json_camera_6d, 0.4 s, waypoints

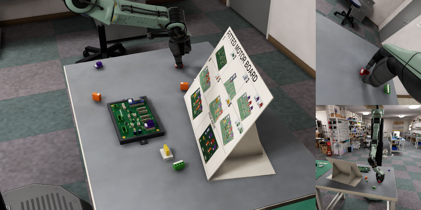R 87 -176 1630, 15 82 56, 11 -58 81, 11, tips 20 35 149, 21 77 151, 8 52 89, -14 49 79. Base. Camera 819, -4 -82 -57
{"arm": {"position": [0.087, -0.176, 1.630], "rotation": [-0.982, 0.063, 0.177, 0.110, -0.575, 0.811], "gripper": 0.011, "thumb": [0.020, 0.035, 0.149], "index": [0.021, 0.077, 0.151], "middle": [0.008, 0.052, 0.089], "ring": [-0.014, 0.049, 0.079]}, "base": [0.000, 0.000, 0.000]}

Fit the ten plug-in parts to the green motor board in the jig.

{"arm": {"position": [0.087, -0.174, 1.630], "rotation": [-0.982, 0.060, 0.181, 0.114, -0.575, 0.810], "gripper": 0.008, "thumb": [0.020, 0.038, 0.149], "index": [0.021, 0.075, 0.151], "middle": [0.009, 0.052, 0.089], "ring": [-0.014, 0.049, 0.080]}, "base": [0.000, 0.000, 0.000]}
